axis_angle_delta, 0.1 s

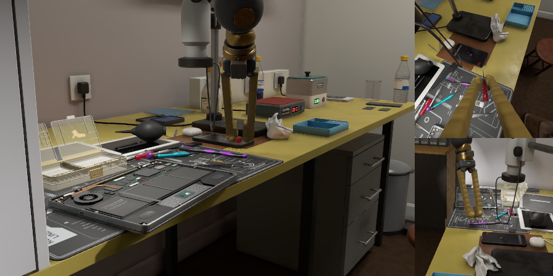R 767 -347 63, 20 -45 -87, -91 -41 0, 11. Camera 305 569 274, 51 -84 -22, -86 -52 0

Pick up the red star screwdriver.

position: -1.8 -2.0 0.0; rotation: 0.10 0.06 0.99 16.6; gripper: 0.0
